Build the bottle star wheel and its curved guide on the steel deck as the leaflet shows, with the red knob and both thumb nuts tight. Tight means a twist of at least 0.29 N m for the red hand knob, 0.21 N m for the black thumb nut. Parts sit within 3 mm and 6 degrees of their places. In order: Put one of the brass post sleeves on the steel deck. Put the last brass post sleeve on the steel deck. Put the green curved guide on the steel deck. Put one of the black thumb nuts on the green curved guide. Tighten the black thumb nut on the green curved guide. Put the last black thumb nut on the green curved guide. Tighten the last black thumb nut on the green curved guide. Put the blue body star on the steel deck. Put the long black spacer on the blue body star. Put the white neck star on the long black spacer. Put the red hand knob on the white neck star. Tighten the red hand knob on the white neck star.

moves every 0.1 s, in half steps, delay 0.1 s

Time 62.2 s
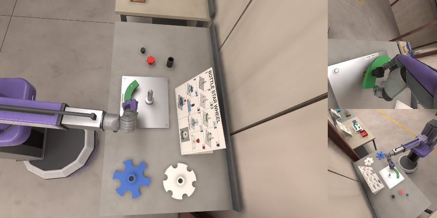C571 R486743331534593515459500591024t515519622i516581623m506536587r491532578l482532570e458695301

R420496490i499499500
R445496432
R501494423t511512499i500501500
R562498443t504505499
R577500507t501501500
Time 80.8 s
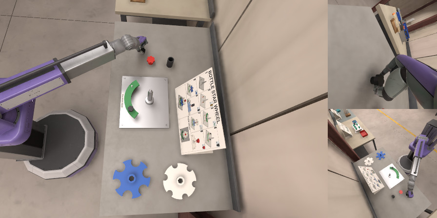C571 R494757442543590497508500600012t515521622i516562622m507533578r492529571l483531562e453708400

R493448472500502500500m500499496r500499496l500500497
R488446441500504500500m500500496r500500496
R483452417500506500500
R480458405500506500500
R480464399500506500500m500501498r500500497l501501500
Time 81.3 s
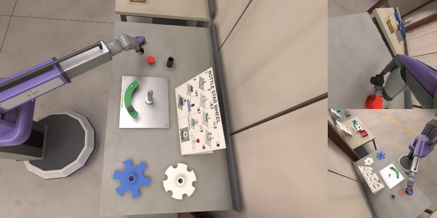C571 R491746431543590496510500599011t515521622i516562622m507532572r492529566l483530557e450699390

R478470395500508500500
R478472395500508500500
R480474394499506501500
R480476394499506501500
R480476394500508500500
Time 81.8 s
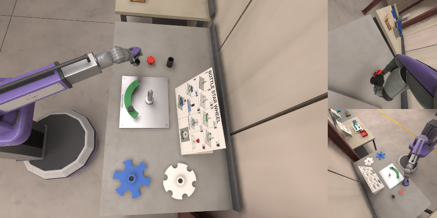C571 R486739404542590494516499599012t515521622i516562622m507533570r492529564l483531556e441693367

R479478398499508499500
R482482403497506500500
R484488413499506501500
R486496426500506500500
R488506444
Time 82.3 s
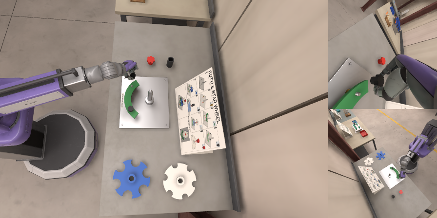C571 R481734378542590491522499598012t515521622i516562622m507533570r492529564l483531556e434689346

R494518468
R498518485
R500508494499502501500
hold
R499498499
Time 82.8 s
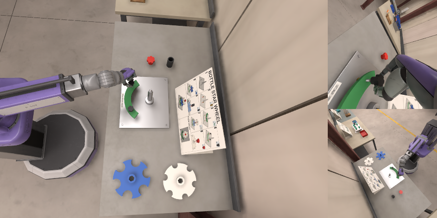C571 R480737370542590490524499597012t515521622i516562622m507533570r492529564l483531556e431692340

hold
R500500497
R500504497
R499506499499500499500
R499506499497500500500
R500506497t502516496i501489497
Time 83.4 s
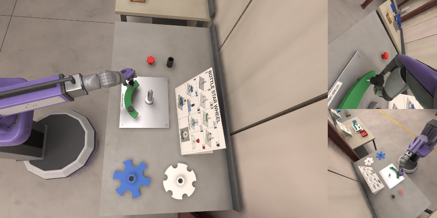C571 R480738370542590489524500597012t515521622i516562622m507533570r492529564l483531556e431692340

R500506497
R499508499
R499508499
R499508499
R499508499
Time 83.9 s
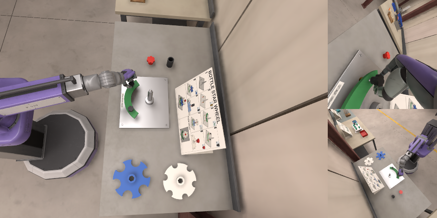C571 R480741370541590489524501597012t516521622i516562622m507533570r492529564l483531556e432694340

R499508499
R500508497
R500506497
R499498499
hold
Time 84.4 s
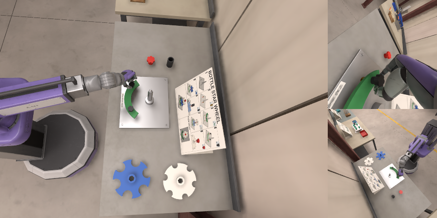C571 R480743370542590489524501597011t515521622i516562622m507533570r492529564l483531556e432696340

R499498499
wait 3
Rt501511498i501492498
Rt500503500i500498500r500500499l500500501
Rt500499500i500501500r500500501l500500501
Rr499500500l501500500
Rt500499500i500501500r500500499l501500500
Ri500501500r500500499
Rt500497499i499503500
Rt500494500i499509501m500500503r500500503l499500504
Rt500494500i499513500m500501510r499501506l499500505
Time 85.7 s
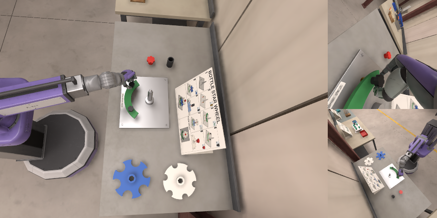C571 R480743370541590489524501597017t515518622i515565623m507533570r493528564l483531556e432696340

Rt500497500i500510500m500501507l499500510
Rt500501500m500502510r499502509l500500505
Rm499502507l500501507
R491498498t500502500m499502507r500502506l500502506
R462498498503500505500t500502500m500501503r500501503
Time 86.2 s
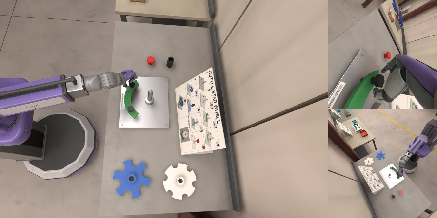C571 R480743370541590489524501597026t515515622i515577623m506535584r491530576l482531566e432696340

R444496490506500511500t500503500m500501502
R479496454
R533498433l500500501
R572500473
R582500528i498492500
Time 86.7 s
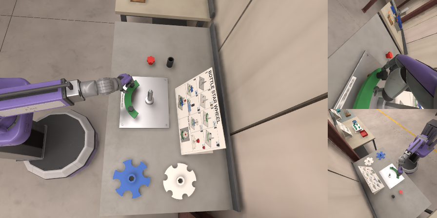C571 R477742363537593492523499597030t515518622i519590622m506536586r492531578l482532570e429695333

R534502567i498486501
R472500577i499495500
R426498525i499499500
R419496468i500501500
R465494428t509510499
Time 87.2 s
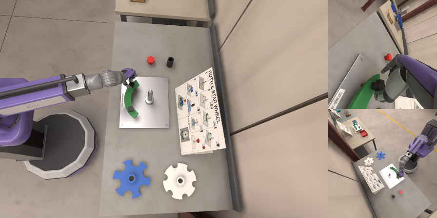C571 R476743372537592491524500597028t511513622i515576623m506536586r492531578l482532570e433695342

R528498420t502503500
R571500472
R582502528t499499500
R535502566i497487500
R470498575i499496500
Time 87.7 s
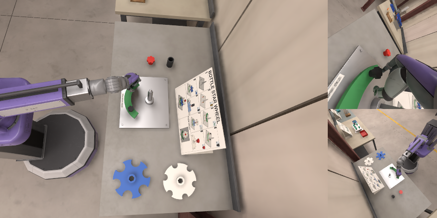C571 R485743367537593491524500597024t515518622i515578623m506536586r492531578l482532570e438695336

R427496528i499500500
R420496466t506507500i500502500
R463496427t509511499
R528500420t502504500
R571500472t500501500
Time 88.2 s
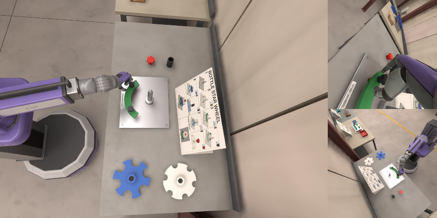C571 R474743365537592492524499597024t516519622i516579623m506536586r492531578l482532570e427695336

R582500528t499499500i497492500
R536500567i496486500
R472498577i499495500
R426496525i500499500
R420496466t506507500i500502500
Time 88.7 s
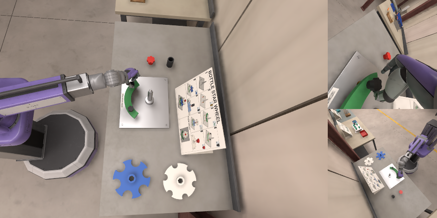C571 R481743374537592491524500597032t507509623i515575623m506536586r492531578l482532570e437695343

R465494428t509510499
R527498419t503503500
R572500470t500501500
R582502528i499491500
R532502569t499500500i498486501
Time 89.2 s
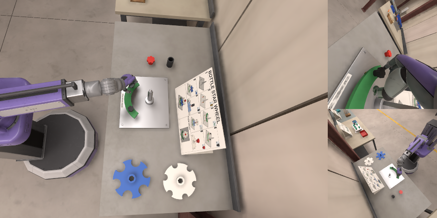C571 R482742364537593492523500597026t516518622i515584623m506536586r492531578l482532570e434695334

R469498577i499496500
R426496525i499499500
R420496466
R466494427t507511499i500501500
R528498420t502503500
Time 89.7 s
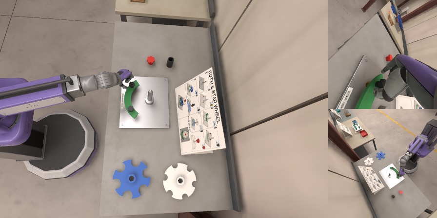C571 R473743369537592491524500597024t514517622i515576623m506536586r492531578l482532570e428696340

R571500472
R584500526t500499500i499493500
R536502567i498487500
R470500575i499496500
R428496524i499500500
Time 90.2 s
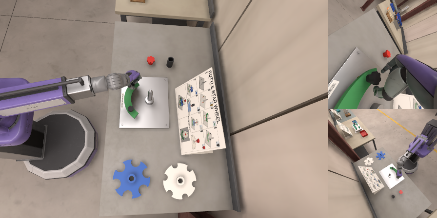C571 R484743372537593491524500597024t514517622i516576623m506536586r492531578l482532570e439695340

R420496466
R465494428t508510499
R527498422t502503500
R571500472
R582500525t499499500i498492500
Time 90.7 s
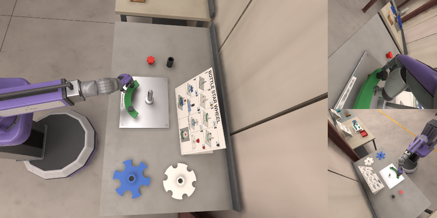C571 R477743363537593492523499597029t516519622i518590622m506536586r492531578l482532570e429696334

R536500567i498486500
R470498575i499495500
R425498527i499500500
R420496466t506506500i500501500
R466494427t508510499i500501500
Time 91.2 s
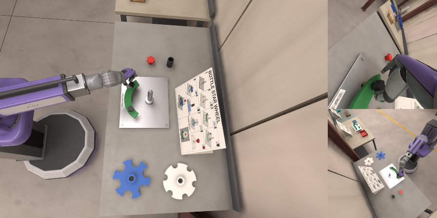C571 R476743372537592491524500597028t512514622i515576623m506536586r492531578l482532570e433696342

R528498420t502503500
R571500472
R582500525i498492500
R534502567i498486500
R470498575i500496500
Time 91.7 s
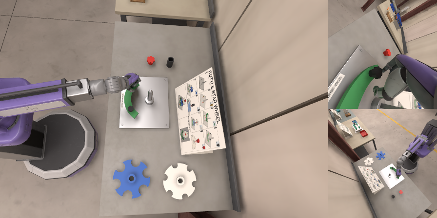C571 R485743368537593491524500597024t515518622i515578623m506536586r492531578l482532570e438696336

R426496525
R420496466i500501500
R466494427t507511499i500501500
R530498422t502503499
R572500470t500500499
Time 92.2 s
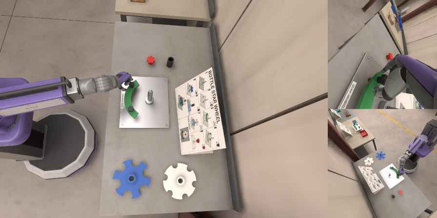C571 R474743365537592492524499597023t516519622i516578623m506536586r492531578l482532570e427696336

R581502527t499499500i498492500
R534502567i498487500
R472498577i499496500
R428496527i499499500
R419496468i500501500
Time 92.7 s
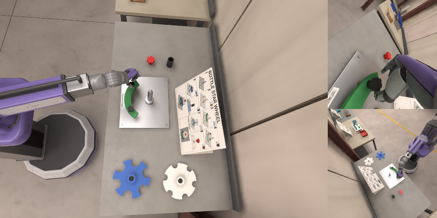C571 R481744374537592490524500597033t506508623i515576623m506536586r492531578l482532570e437696343

R465494428t510511499
R521498422t503503499
R537500479t500501500
R532500531t499499500i498493500
R519500533i497489500
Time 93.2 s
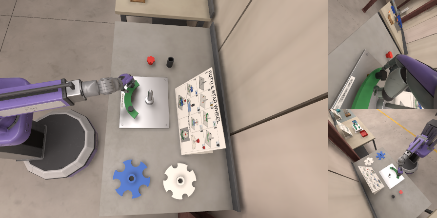C571 R477743365537593492523499597026t516519622i516583623m506536586r492531578l482532570e431696334

R505498515i499494500
R499498501i500499500
Ri500501500
R492498500
R465498506
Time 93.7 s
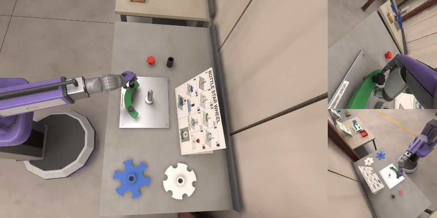C571 R479743368537592491524500597023t515518622i515576623m506536586r492531578l482532570e433696338

R451498501
R482498463
R533498436
R572500473
R582500525i499492500
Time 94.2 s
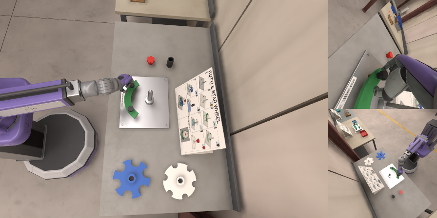C571 R477743363537593492523499597030t515518622i518590622m506536586r492531578l482532570e429696334

R534500567i499486500
R470498578i500496500
R427496528
R422496468t507508500i499501501
R466496430t509511499
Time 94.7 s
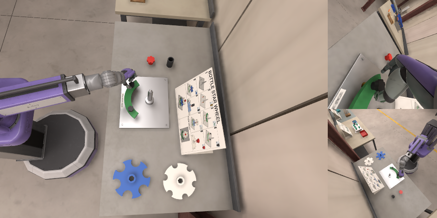C571 R476743372537592491524500597028t511513622i516576623m506536586r492531578l482532570e432696342

R530500422t502503500
R571500472
R581500527t499499500i498492500
R536500567i498487500
R472498577i499495500
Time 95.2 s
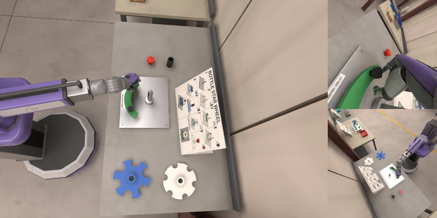C571 R485743368537593491524500597024t515519622i516578623m506536586r492531578l482532570e438696336

R426496525i499500500
R420496466t506507500
R465494428t508510499
R528498420t502503500
R571500472
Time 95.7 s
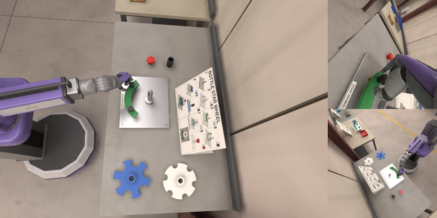C571 R474743365537592492524499597024t515519622i515579623m506536586r492531578l482532570e427696336

R584502526t499499500i498493500
R535502566i498487500
R472498577i500496500
R426496525i499500500
R420496466t506506500i500502500
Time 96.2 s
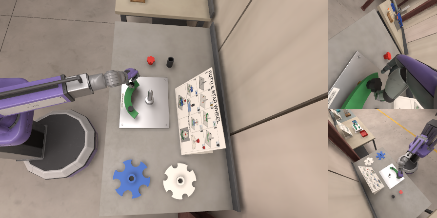C571 R481744374537592491524500597032t507509623i515576623m506536586r492531578l482532570e437696343

R466494427t509510499i500501500
R528498420t502503500
R571500472
R582500528i499492500
R535500569i498486500
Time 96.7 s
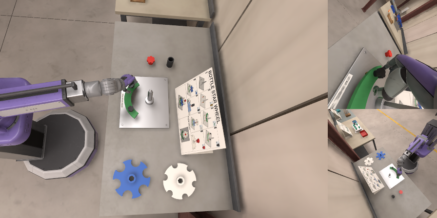C571 R482743364537593492523500597026t516518622i516584623m506536586r492531578l482532570e433696334

R470498575i499496500
R428498524i499500500
R419496468t507508499
R465494428t509512499
R528498420t502503499
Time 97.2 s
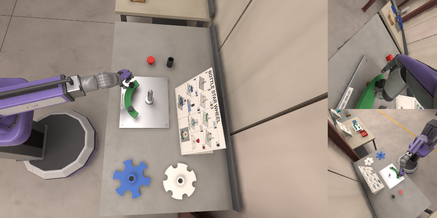C571 R473743369537592491524500597024t515517622i515577623m506536586r492531578l482532570e428696340

R572500470
R584502526t499499500i499492500
R535502569i498486500
R470498575i499495500
R426496525i499500500
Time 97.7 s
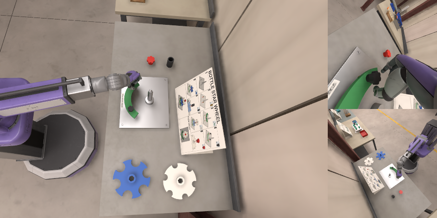C571 R484744372537593491524500597024t514517622i516576623m506536586r492531578l482532570e439696340

R419496468
R465494428t509510499
R528498420t502503500
R571500472
R584500526t500499500
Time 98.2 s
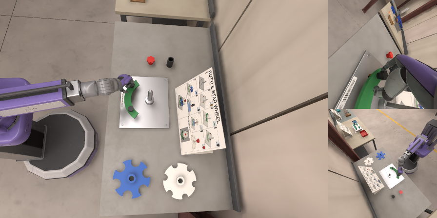C571 R476743363537593492523499597028t516519622i520587623m506536586r492531578l482532570e429696333

R541504568t499499500i496489500
R472498577i499496500
R426496525i500499500
R420496466t507508500
R462494429t514510499
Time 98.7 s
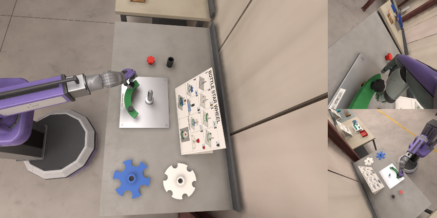C571 R476744372537593491524500597029t509513622i515576623m506536586r492531578l482532570e433696342

R518498422t504504499
R537500479t501500500
R533500532t499499500i498495500
R527502532i496496499
R511502512i497497499
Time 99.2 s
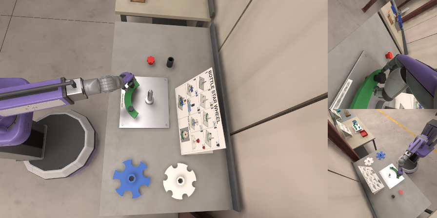C571 R478743368537593492523500597023t516519622i516578623m506536586r492531578l482532570e432696336

R500498500i499500500
R499498499500500500500
R499498499
Rt499501500i500498500
Rt500504500i500494500
Rt500508501i500491500
Rt500510500i500489499
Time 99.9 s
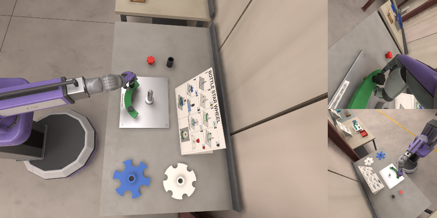C571 R479744368537593491524500597021t515519622i515575623m506536586r492531578l482532570e433696338

Rt500510500i501489499
Rt500510500i500499500
Rt501512496i502484497m500499498r500499498l501500499
Rt503525489i505470491m500498496r500499496l501499496
Rt504533483i507460485m500498496l502499496
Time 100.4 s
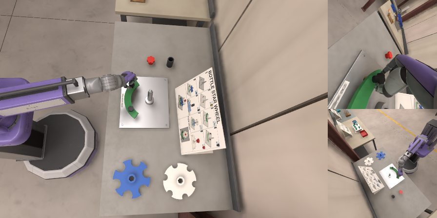C571 R479744368537593491524500597010t515528623i515570623m506536586r492531578l482532570e433696338

Rm500498496r500499496l502499496
Rt504535483i505460484m501498496r500499496l502500496
Rm501499496r500499496l501499496
Rm500499496r500499496l501499496
R499498499500502500500m500499496r500499496l500499496
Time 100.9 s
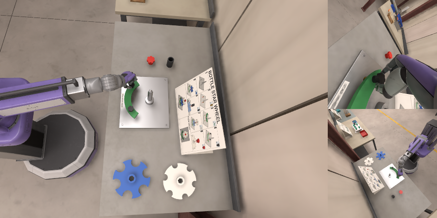C571 R479744368537593491524500597007t515528622i516568623m507533579r492529572l483531563e433696338

R499498499500514500500m500499496r500499496
R499498499500524500500m500499496r500499496l500500498
R499496499500528500500m500499496r500499496l501501498
R501496499500528500500
R501496499500528500500t508535482i506461484m500500497r500500497l500501499
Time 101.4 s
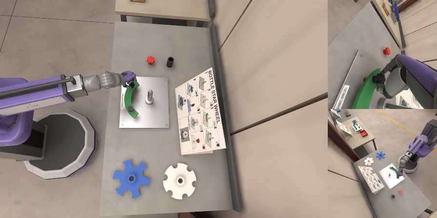C571 R479744369534593486539500592007t512528622i516567623m507532573r492528567l484531558e430696341

R500496497499530499500
R500498497499530499500t510536482m500501498
R500496497499528499500
R500496497499520499500r500501498
R501496496499516499500
